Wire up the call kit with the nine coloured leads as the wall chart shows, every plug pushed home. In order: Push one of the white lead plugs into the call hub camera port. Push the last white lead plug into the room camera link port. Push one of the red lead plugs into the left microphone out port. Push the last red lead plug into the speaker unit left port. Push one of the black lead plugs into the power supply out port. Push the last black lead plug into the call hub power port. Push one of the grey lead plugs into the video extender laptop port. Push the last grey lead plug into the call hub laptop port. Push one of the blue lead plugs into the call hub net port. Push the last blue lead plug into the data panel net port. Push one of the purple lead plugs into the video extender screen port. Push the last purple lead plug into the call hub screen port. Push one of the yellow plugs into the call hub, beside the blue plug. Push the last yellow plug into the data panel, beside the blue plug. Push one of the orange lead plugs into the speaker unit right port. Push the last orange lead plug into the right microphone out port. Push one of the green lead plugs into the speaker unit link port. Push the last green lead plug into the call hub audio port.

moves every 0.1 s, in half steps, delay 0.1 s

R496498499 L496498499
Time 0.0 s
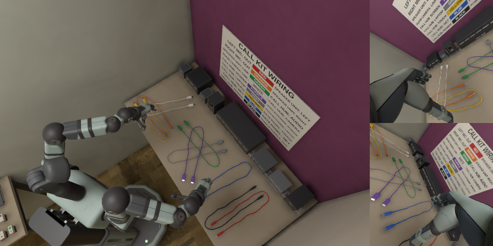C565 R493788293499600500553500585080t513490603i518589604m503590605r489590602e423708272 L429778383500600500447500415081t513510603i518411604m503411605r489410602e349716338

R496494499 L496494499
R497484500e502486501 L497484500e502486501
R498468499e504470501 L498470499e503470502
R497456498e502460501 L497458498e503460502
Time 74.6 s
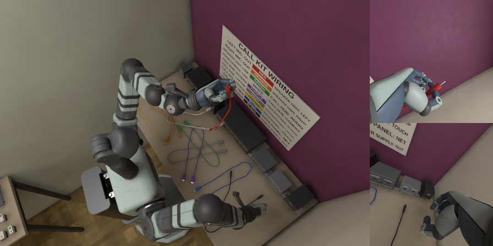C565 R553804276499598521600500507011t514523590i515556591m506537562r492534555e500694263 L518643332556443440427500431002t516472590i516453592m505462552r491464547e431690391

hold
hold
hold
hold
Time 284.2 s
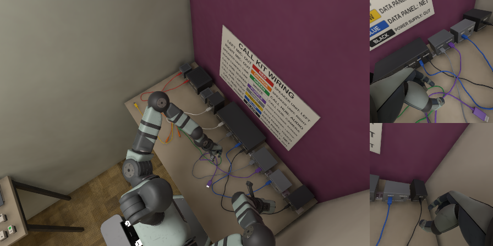C565 R566804280506598521598499480017t512519604i513560605m506537563r492534556e535700242 L513822339494588453421467449020t513483604i513438605m506463562r491466555e452720372

L495524461495560490500
L495520461495560485500
L493516462494560484500
L493512462492558483500
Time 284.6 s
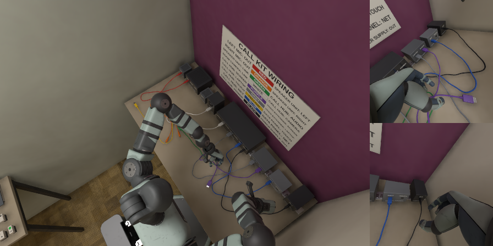C565 R566804280506598521598499480017t512519604i513560605m506537563r492534556e534701242 L512827331480587456404473491020t513483604i513438605m506463562r491466555e453727374

L493512462490558479500
L492518464488558478500
L493532467487554480500
L494542470486550484500
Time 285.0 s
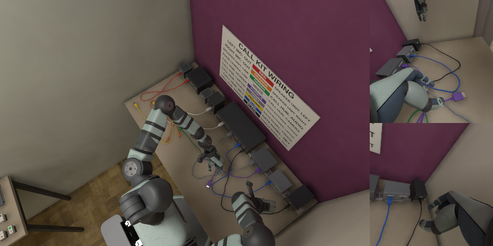C565 R566804280506598521598499480017t512519604i513560605m506537563r492534556e534701242 L510831323474588459407489534020t513483604i513438605m506463562r491466555e456733374

L495538478489538488500
L496526483492524490500
L497514491496510495500
hold
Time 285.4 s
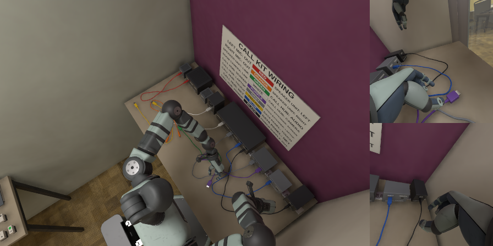C565 R566804280505598521598499480017t512519604i513560605m506537563r492534556e534701242 L509838319472587459418500557020t513483604i513438605m506463562r491466555e462742373

L498498499500500500500
hold
L498500499t500499500i500502500
L495510497500498500500t500496500i500506500
L490524493500496500500
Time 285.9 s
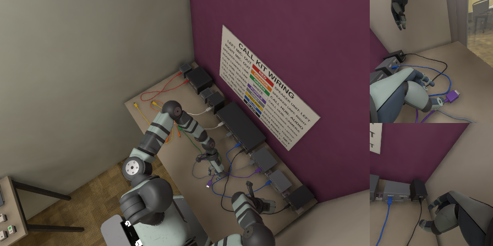C565 R566804280506598521598499480017t512519604i513560605m506537563r492534556e534701242 L509838319472587459418500557020t513483604i513438605m506463562r491466555e463743373

L485536490500492500500t500496500i500506500
L483546489500492500500t500496500i500505500
L488544492500494500500i500503500
L495536497t500501500i500496500
